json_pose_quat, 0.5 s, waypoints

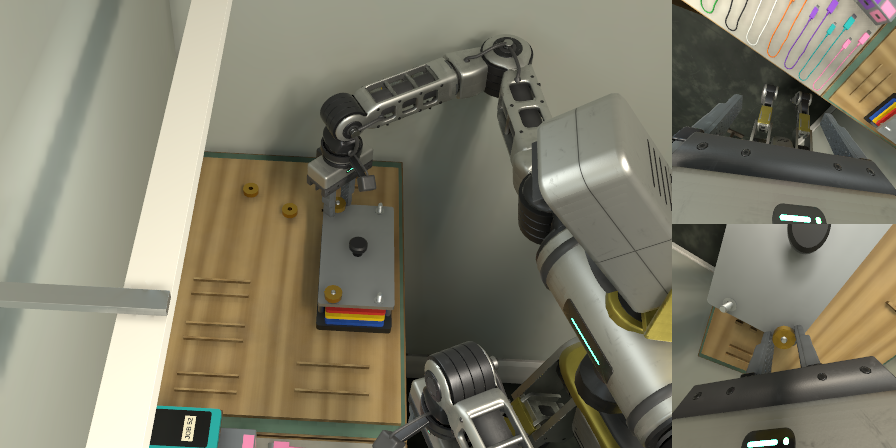R 277 -497 917, 0 0 -100, 91 41 0, 30. L 347 75 1076, 0 0 -100, 0 -100 0, 110. Base. Camera 655 486 2103, -23 -60 -76, -95 31 4
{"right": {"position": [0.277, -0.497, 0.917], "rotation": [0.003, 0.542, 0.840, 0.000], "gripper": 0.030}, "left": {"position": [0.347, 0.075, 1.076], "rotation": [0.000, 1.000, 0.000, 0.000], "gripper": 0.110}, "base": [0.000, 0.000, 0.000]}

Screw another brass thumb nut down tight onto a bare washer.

{"right": {"position": [0.278, -0.497, 0.917], "rotation": [0.002, 0.694, 0.720, 0.000], "gripper": 0.038}, "left": {"position": [0.346, 0.074, 1.076]}}
